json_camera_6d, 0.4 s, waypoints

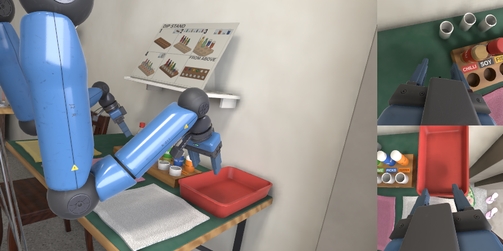R 52 115 776, 18 75 64, 83 23 -50, 59. L -288 29 1246, 42 82 39, 37 23 -90, 59. Base. Camera 384, 15 -97 -19
{"right": {"position": [0.052, 0.115, 0.776], "rotation": [0.524, -0.621, 0.583, 0.833, 0.231, -0.502], "gripper": 0.059}, "left": {"position": [-0.288, 0.029, 1.246], "rotation": [0.828, -0.520, 0.208, 0.372, 0.233, -0.898], "gripper": 0.059}, "base": [0.000, 0.000, 0.000]}

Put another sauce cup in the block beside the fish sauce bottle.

{"right": {"position": [0.052, 0.115, 0.776], "rotation": [0.524, -0.621, 0.583, 0.833, 0.231, -0.502], "gripper": 0.059}, "left": {"position": [-0.237, 0.038, 1.286], "rotation": [0.876, -0.478, 0.060, 0.185, 0.218, -0.958], "gripper": 0.059}, "base": [0.000, 0.000, 0.000]}
